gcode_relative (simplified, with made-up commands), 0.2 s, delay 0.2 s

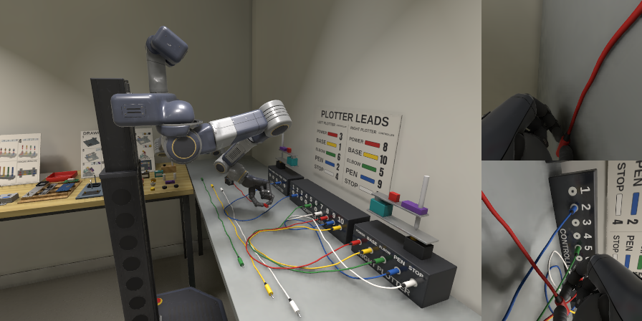R 389 -122 59, 9 -69 -72, 99 10 4, 1, tips 18 35 106, 19 57 108, 7 45 63, -10 43 56, -22 42 51. L 443 618 5, 6 69 -72, -100 9 0, 2, tips 21 -33 107, 19 -55 108, 6 -45 63, -10 -43 56, -22 -42 51. Base. Camera 41 -918 486, 28 92 -27, 95 -30 -1

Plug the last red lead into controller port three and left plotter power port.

T1 G91 G1 X0.1 Y-0.2 Z-0.3 A0.0 B0.0 C0.0 S0.0
T2 G91 G1 X0.0 Y0.0 Z0.0 A0.0 B0.0 C0.0 S0.0
T2 M100 (thumb) 0.5 -4.2 -2.2
T2 M100 (index) 1.5 4.0 -3.4
